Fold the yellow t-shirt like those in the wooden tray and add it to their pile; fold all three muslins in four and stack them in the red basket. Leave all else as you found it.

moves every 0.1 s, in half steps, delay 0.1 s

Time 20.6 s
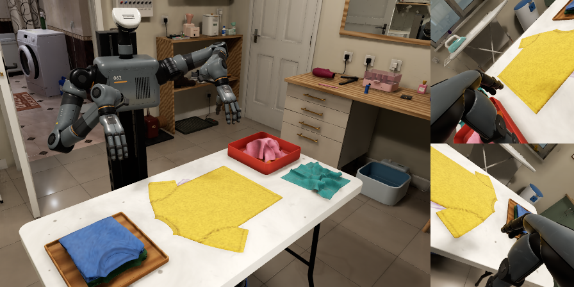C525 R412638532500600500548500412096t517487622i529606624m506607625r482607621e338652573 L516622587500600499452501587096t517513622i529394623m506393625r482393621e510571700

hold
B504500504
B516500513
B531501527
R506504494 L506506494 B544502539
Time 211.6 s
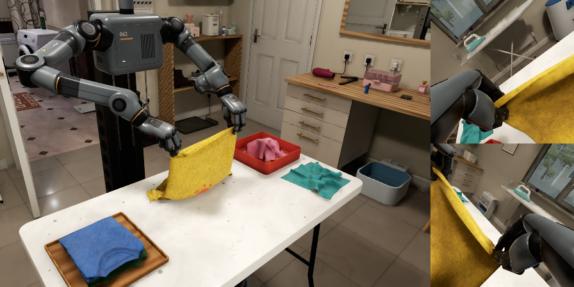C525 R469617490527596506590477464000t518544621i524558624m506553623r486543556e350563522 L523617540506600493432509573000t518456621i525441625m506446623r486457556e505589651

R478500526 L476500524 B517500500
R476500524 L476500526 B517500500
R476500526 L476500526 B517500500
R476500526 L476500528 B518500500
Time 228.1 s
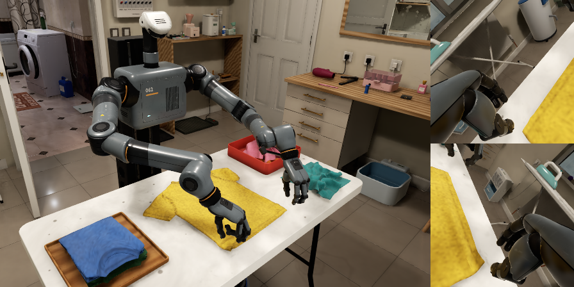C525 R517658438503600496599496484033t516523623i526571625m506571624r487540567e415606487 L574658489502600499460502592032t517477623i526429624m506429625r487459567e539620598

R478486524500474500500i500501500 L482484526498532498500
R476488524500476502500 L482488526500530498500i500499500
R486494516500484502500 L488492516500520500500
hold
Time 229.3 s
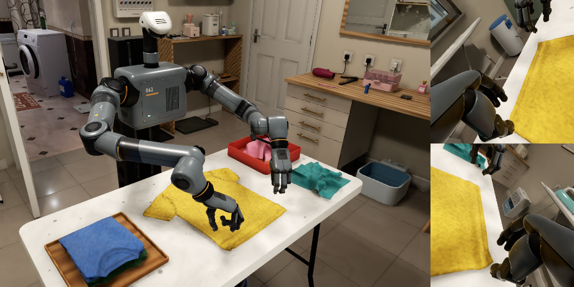C525 R512655444505600496599495513034t516522623i526572625m506572624r487540567e410606486 L559652497502600498490503599036t517479623i526427625m506427625r487459567e542623609

R502504500500486494500i500501500m500501500 L416490509502510502500
R500506502500486496500t501504500i500498500m500498500 L414492507502510502500
R500506502498486496500t500501500i500499500m500499500 L414496507502510502500t500501500m500499500
R500506500498486496500t501504500i500498500m500498500 L412496503502510502500
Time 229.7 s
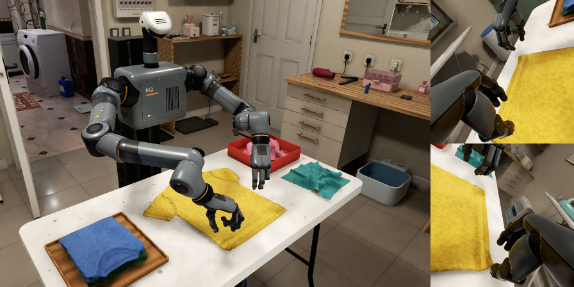C525 R513656444509599496597492524034t516522623i526572625m506572624r487540567e412607487 L540650499501600498497502600037t516480623i526426625m506427625r487459567e541626611

R500506500500488496500t500499500i500499500m500500501 L412496501502510502500
R500506502498488498500i500501500m500500501 L410500499504510500500
R500506502498490500500i500501500m500501500 L406504497504510500500
R500506502500490500500m500500499 L400504492502510500500
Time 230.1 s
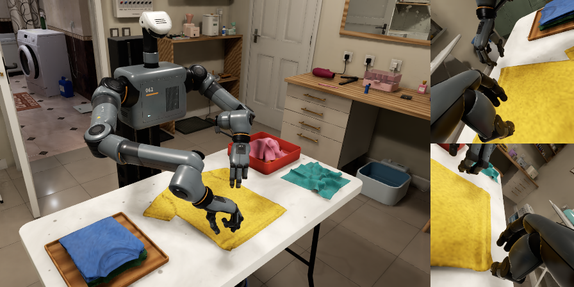C525 R513658444512599495594490533031t517524623i526571625m506571625r487540567e414608487 L521650499501600500504500600038t516480623i526426625m506426625r487459567e539629608

R500508500500490500500 L394506490502510500500
R502508500498490500500 L392508488502510500500e477504462
R502508500498490500500 L392512488502510500500
R500508502498490500500 L394512486502510500500
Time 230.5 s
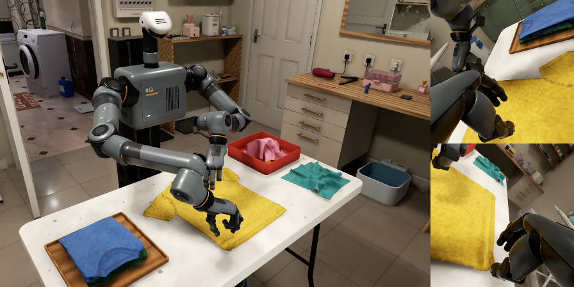C525 R513660444513599496591490540032t517523623i526571625m506571624r487540567e417608488 L499651498501600502512498599038t516480623i526426625m506426625r487459567e534631601

R500510502498490502500 L398514484502510500500
R500510500498490502500 L404514483502510500500
R502510502500490500500 L412516483502510500500
R500510502500490500500 L424516481502510500500e479478460
